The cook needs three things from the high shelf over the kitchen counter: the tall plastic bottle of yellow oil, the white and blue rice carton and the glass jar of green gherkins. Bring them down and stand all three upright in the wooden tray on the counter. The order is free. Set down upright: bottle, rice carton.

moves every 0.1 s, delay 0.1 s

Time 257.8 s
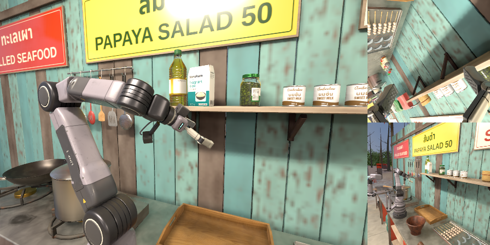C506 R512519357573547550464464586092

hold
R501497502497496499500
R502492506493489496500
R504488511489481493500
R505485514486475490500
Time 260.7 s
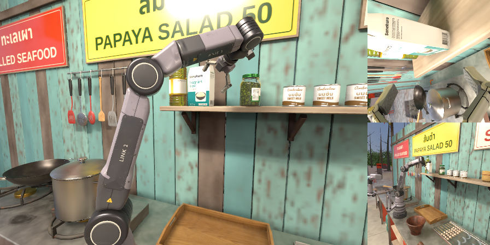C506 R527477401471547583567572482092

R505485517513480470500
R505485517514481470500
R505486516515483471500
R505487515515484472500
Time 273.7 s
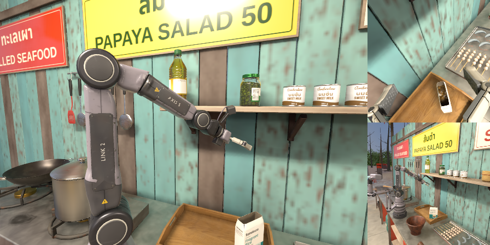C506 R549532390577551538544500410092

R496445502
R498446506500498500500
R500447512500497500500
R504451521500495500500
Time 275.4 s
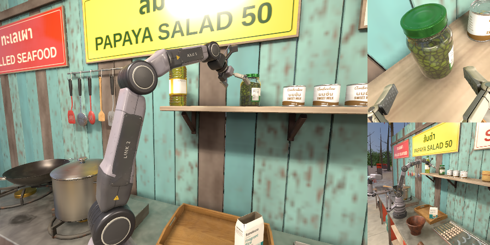C506 R556479420569550552560500420092

R514502500
R521503505
R525503511
R527503517
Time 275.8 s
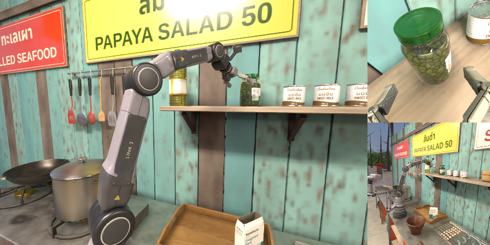C506 R562480422569550552560500420092

R526502519
R523502517
R518502514
R512501509
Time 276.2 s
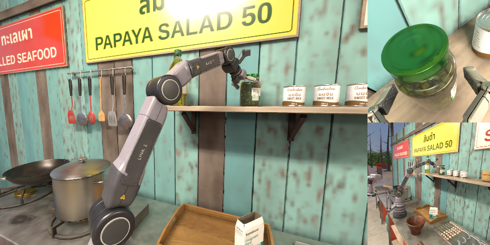C506 R572480428569550552560500420092

R507500506
hold
R501500501
hold
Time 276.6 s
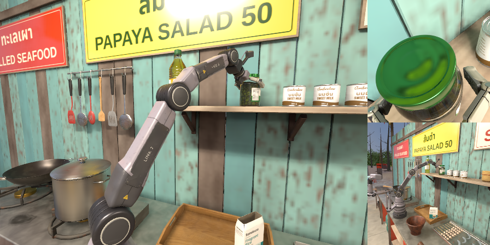C506 R575481431569550552560500420092

R500500500500500500484
hold
hold
hold
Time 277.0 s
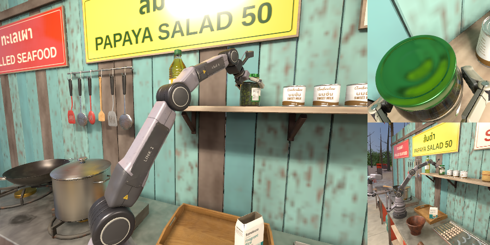C506 R575481431569550552560500420085

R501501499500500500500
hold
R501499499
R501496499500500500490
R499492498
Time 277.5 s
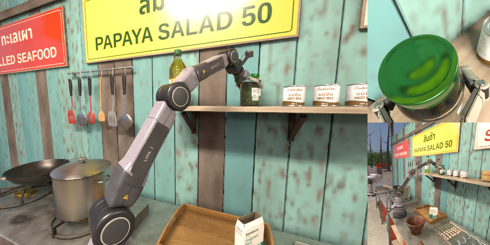C506 R575480431569550552560500420083

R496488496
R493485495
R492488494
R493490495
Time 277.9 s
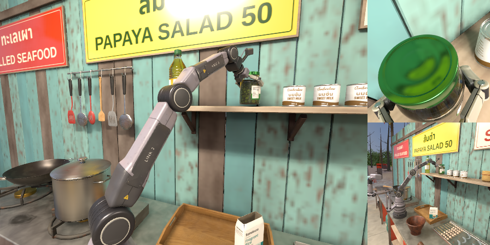C506 R574477430569550552560500420084

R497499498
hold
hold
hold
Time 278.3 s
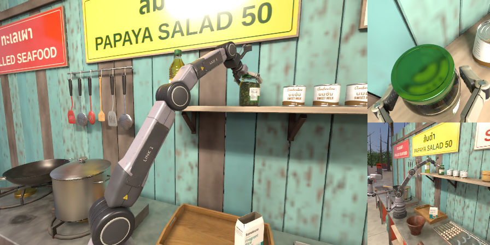C506 R572476429569550552560500420084

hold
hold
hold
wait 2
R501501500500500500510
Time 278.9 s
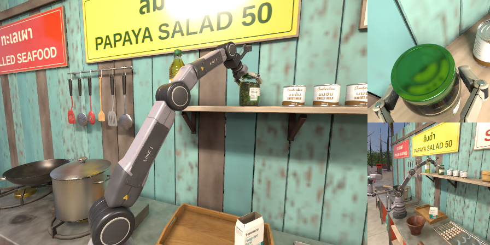C506 R572476429569550552560500420082

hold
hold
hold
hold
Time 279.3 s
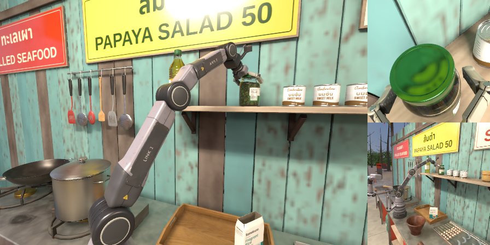C506 R573476429569550552560500420092

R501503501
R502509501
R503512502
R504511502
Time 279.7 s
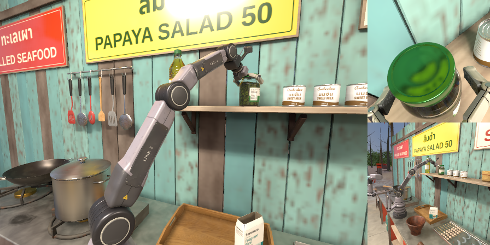C506 R573478429569550552560500420092

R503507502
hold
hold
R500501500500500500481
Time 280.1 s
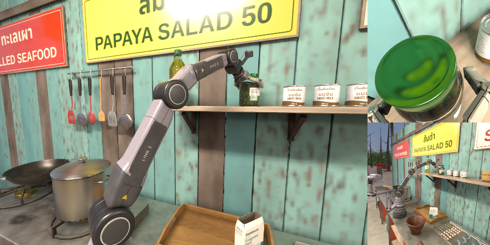C506 R574481430569550552560500420092

hold
R500500500
hold
hold
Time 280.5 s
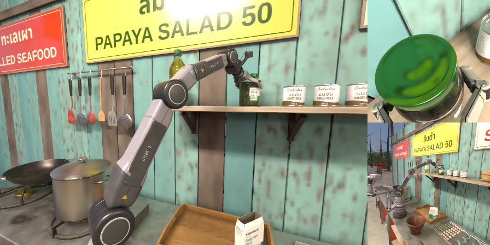C506 R574481430569550553561500420082

hold
hold
R501497499
R500493499
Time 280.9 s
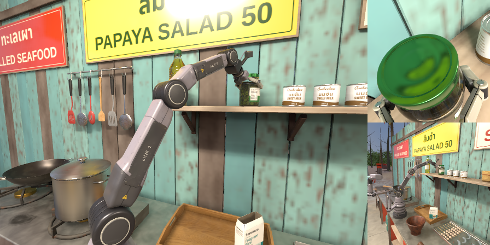C506 R574481430569550553561500420082

R497489497
R494485495
R492486494
R493488494
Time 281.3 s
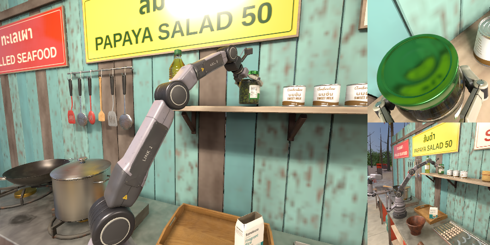C506 R573478429569550552560500420082

R495492496500500500500
hold
R499499500
hold
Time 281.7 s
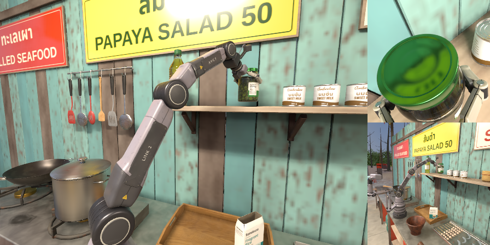C506 R572476428569550552560500420082

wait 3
R499497499
hold
hold
R498498498
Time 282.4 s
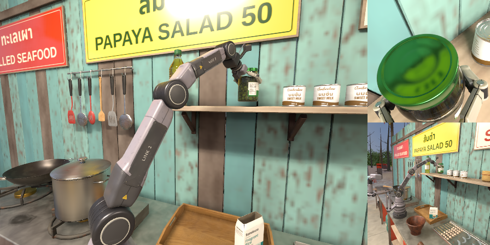C506 R571476428569550552560500420082

R494497493500501500500
R490494487
R483492478500502500500
R477491470500503500500
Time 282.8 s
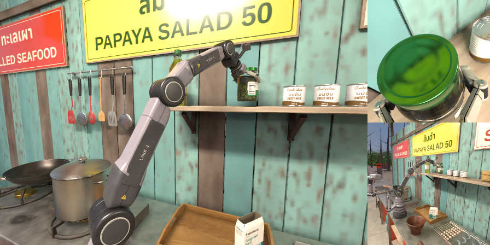C506 R570475426570550552560500420082

R471491462500504500500
R467494457500505501500
R464498456500505501500
R463503457499505500500
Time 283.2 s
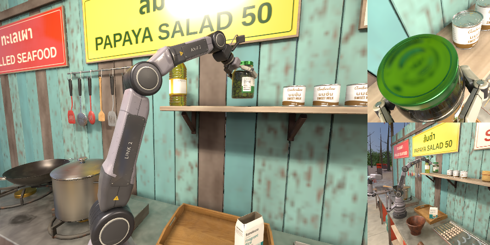C506 R558473411572550548555500417082

R464512464499504500500
R467521471
R472532482
R476539491500499500500
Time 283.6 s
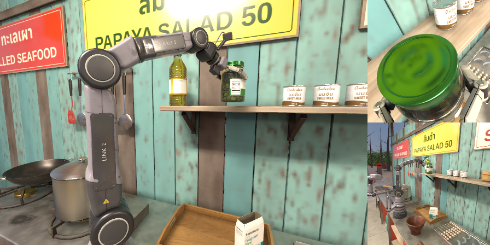C506 R544478396575550544551500414082

R480546500500497500500
R482550505500496500500
R484552508500495501500
R485551510500495501500
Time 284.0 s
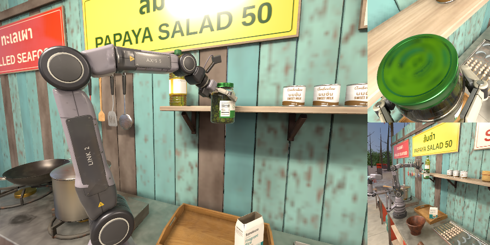C506 R535498395573550546553500415082

R486550513500495500500
R488550516499494500500
R489550518499493500500
R490549520500493500500
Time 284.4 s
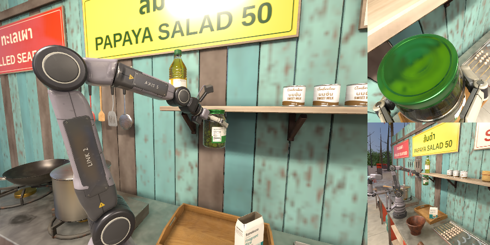C506 R530521401570550552560500420082

R490549522500493501500
R491548523500493501500
R491548524500493500500
R491548525500493500500
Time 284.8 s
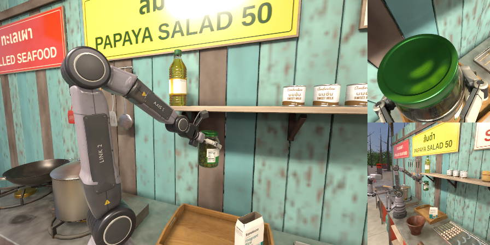C506 R526542409564550558567500426082

R491548525500493500500
R491548525500493500500
R491548525499494500500
R491549524499494500500
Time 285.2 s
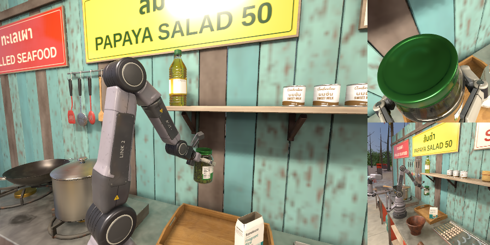C506 R522563420558550565575500433082

R491550523500494500500
R490550522500494500500
R490550521500494500500
R490550519500494500500
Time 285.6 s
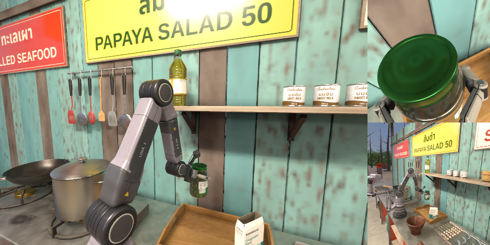C506 R519585430552550569580500440082

R490551517500495500500
R490552515499496500500
R491551512499497500500
R493550510500497500500
